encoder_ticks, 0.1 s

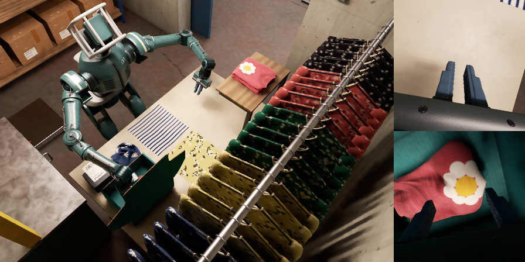R joints 88 40 -90 52 89 -88 21, 601 -371 93, 1 -1 -100, -16 -99 1, 75. L joints 68 69 -63 97 103 -93 -62, 432 330 122, -8 -34 -94, -100 0 9, 15. Torso joints 344. Base. Camera 1170 -577 1501, -34 42 -84, 75 66 3
3052,2499,1020,2636,3060,1052,2287,75,2827,2832,1329,3150,3221,991,1348,15,344,0,0,2048

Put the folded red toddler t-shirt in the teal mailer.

3036,2503,1028,2619,3062,1065,2185,75,2827,2832,1329,3150,3221,991,1347,15,344,0,0,2048
